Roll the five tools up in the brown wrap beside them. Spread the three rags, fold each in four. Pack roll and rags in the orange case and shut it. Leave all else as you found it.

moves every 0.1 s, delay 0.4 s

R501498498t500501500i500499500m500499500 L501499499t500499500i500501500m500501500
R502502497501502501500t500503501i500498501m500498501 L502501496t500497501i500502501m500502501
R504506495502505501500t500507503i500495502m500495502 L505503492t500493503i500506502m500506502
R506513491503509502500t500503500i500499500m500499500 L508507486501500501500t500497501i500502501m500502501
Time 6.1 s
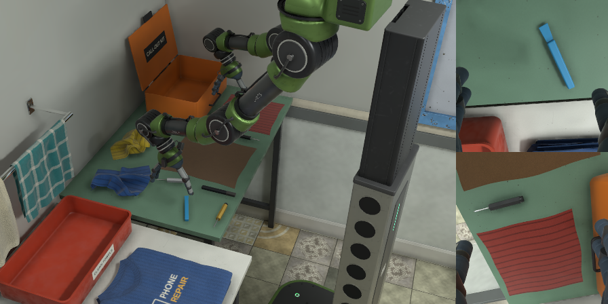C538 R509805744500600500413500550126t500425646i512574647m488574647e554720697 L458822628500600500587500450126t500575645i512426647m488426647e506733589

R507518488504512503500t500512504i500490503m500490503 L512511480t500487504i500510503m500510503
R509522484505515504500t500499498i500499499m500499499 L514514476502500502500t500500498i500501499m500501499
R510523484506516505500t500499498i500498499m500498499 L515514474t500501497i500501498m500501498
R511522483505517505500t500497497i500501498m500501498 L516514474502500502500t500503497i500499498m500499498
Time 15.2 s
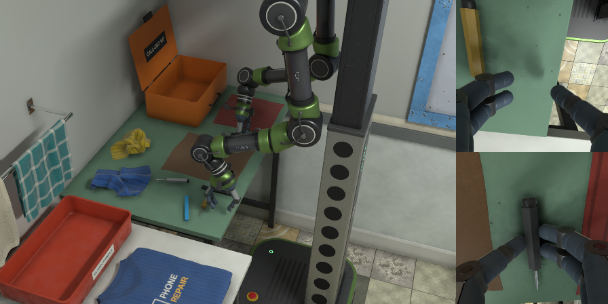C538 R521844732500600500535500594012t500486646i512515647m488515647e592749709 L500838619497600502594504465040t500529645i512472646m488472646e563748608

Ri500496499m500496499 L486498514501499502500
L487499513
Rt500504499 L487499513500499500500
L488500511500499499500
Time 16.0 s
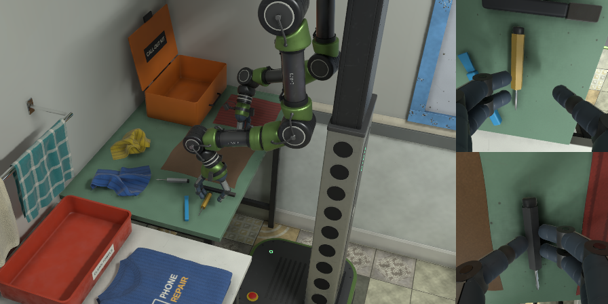C538 R521844732500600500535500594010t500488645i512515646m488515646e592749709 L491835628491600503594509468044t500531645i512470646m488470646e556749608

L497505503499499497500
L499505501499500497500
L500504500
L500502500
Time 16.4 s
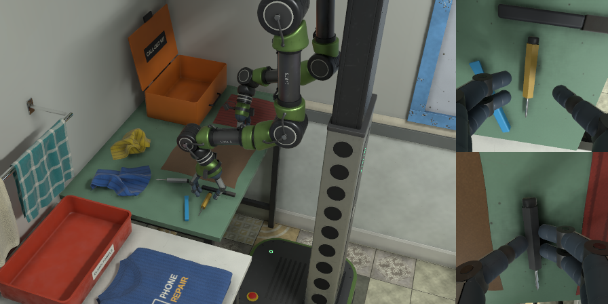C538 R521844733500600500534500594010t500487645i512515646m488515646e592749709 L487837632494600502595506469044t500531645i512470646m488470646e549750610

L501501500500500499500
hold
hold
hold
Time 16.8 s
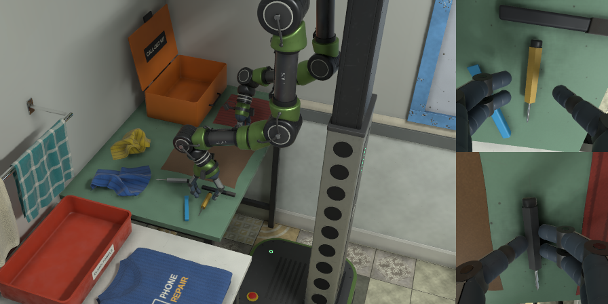C538 R521844732500600500534500594010t500487645i512515646m488515646e592749709 L486838633498600501595503469044t500531645i512470646m488470646e546750611

R500497499 L501500500
R500494499500499501500 L501502500
R501489499501499502500 L501503500t500496500i500503500m500503500
R501486500501498502500i500496499m500497499 L500504500t500499500i500501500m500501500
R500484499501497502500t500503499 L501505500t500496500i500503500m500503500
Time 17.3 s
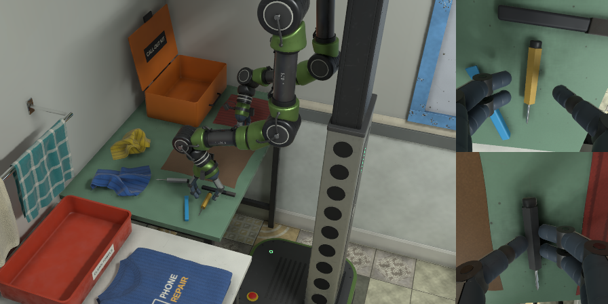C538 R520844733500600500535500594010t500487645i512515646m488515646e592749709 L486839633499600501595502469044t500531645i512470646m488470646e546750611

R499484498501496502500t500503499m500498500 L501505500t500500501i500500501m500500501
R496486495501493502500t500500501i500500501m500500501 L500505500
R493488493501490502500t500501502i500498502m500498502 L500505500499500499500t500499500i500501500m500501500
R488491490502486502500i500498501m500498501 L500505500t500499500
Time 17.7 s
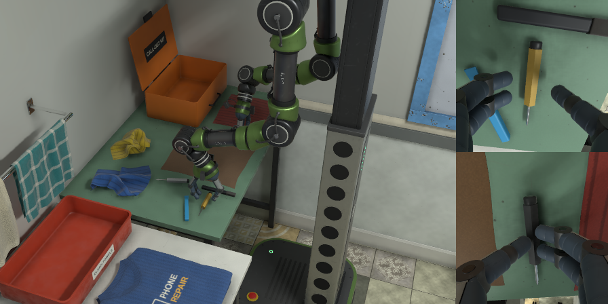C538 R520841732498600501533500594003t500491644i512511645m488511645e594749707 L486840633499600501595502469040t500529645i512472646m488472646e545750611

R485493487502483502500t500503500i500496500m500496500 L501505500t500498499
R483494486502482502500t500502500i500495500m500495500 L501505500t500499500i500501500m500501500
R488496490501488501500t500502499i500499499m500499499
Rt500506497i500496498m500495498
